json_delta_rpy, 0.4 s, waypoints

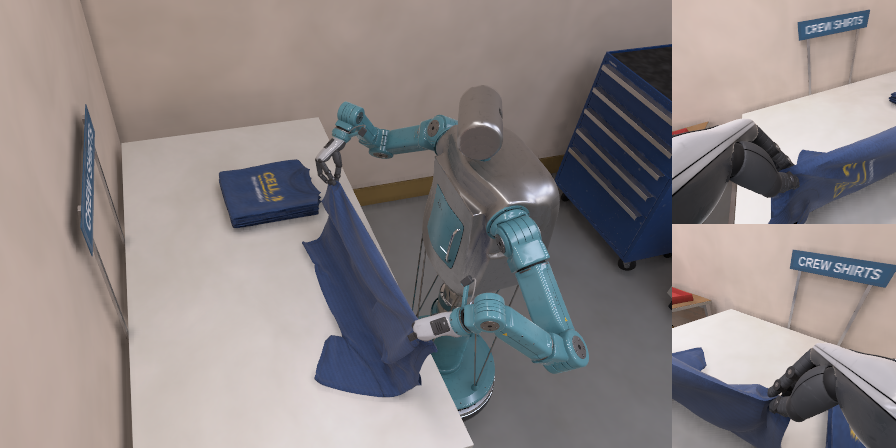R 426 -241 1093, -9 49 -87, 100 8 -5, 0, tips 13 35 125, 25 45 124, 4 50 126. L 369 369 1101, 0 -50 -87, -99 -9 6, 0, tips 14 -35 125, 20 -49 125, 4 -49 125. Base. Camera 825 1092 2258, -21 -68 -70, -96 26 4

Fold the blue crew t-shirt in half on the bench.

{"right": {"position": {"x": 0.3, "y": -0.1, "z": -0.2}, "rotation": {"roll": 0.0, "pitch": -0.1, "yaw": 0.0}, "thumb": {"thumb_x": 3.8, "thumb_y": 22.8, "thumb_z": -8.5}, "index": {"index_x": -5.1, "index_y": -9.0, "index_z": -4.1}, "middle": {"middle_x": 0.6, "middle_y": -7.0, "middle_z": -3.5}}, "left": {"position": {"x": 0.0, "y": 0.1, "z": -0.1}, "rotation": {"roll": 0.0, "pitch": -0.1, "yaw": 0.0}, "thumb": {"thumb_x": 3.9, "thumb_y": -23.8, "thumb_z": -8.3}, "index": {"index_x": 0.2, "index_y": 13.9, "index_z": -5.6}, "middle": {"middle_x": 0.9, "middle_y": 6.9, "middle_z": -3.6}}}
